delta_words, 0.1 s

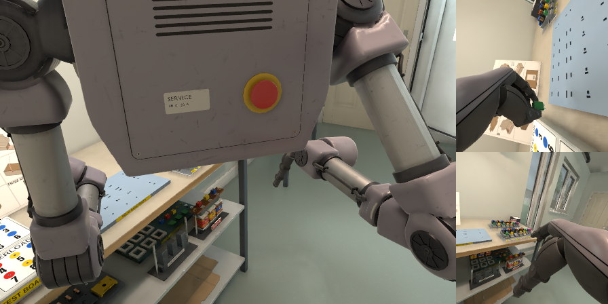R 109 445 824, -49 81 33, -8 -41 91, 96, tips 15 -12 123, 26 105 124, 5 106 125, -16 106 122, -40 102 103. L -528 540 828, -58 82 1, 20 15 -97, 6, tips 16 -28 124, 21 -55 124, 5 -43 113, -11 -40 66, -27 -37 59. Base. Camera 655, -1 44 90, 100 3 0

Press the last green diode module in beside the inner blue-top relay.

R right 1 up 1 away 2 tipaway 0i500500500r500500500 L right 1 up 1 away 2 tipaway 0 close 6t504481494i499515493m500500500r500500500l500500500 B519489476
